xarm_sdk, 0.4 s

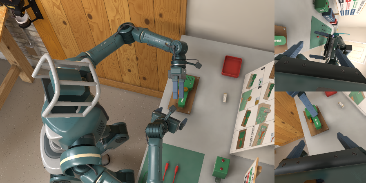R 450 -48 109, 44 56 -70, 79 -61 1, 110. L 487 7 177, -18 -86 -48, -32 -41 85, 110. Base. Camera 312 -676 1532, 0 48 -88, 98 -15 -8
right.set_servo_cartesian([450.0, -48.3, 109.1, 179.1, -45.2, 52.8])
right.set_gripper_position(850)
left.set_servo_cartesian([486.6, 6.8, 177.0, 119.3, -11.6, -18.3])
left.set_gripper_position(850)
base.move(0.0, 0.0, 0.0)

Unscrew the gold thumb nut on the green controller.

right.set_servo_cartesian([449.9, -48.4, 109.3, 179.1, -45.2, 52.8])
left.set_servo_cartesian([514.9, 42.9, 118.6, 153.2, -5.1, -26.6])
base.move(-0.2, 0.2, 0.0)
